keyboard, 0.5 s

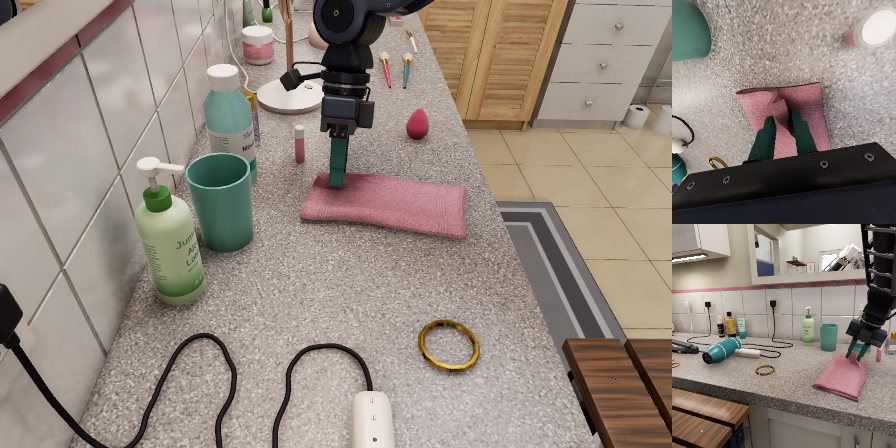R 13 418 600, -5 94 -34, 13 34 93, 24. Camera 453, 2 65 76, 100 -3 0

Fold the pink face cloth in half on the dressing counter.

> f2 k1 x10
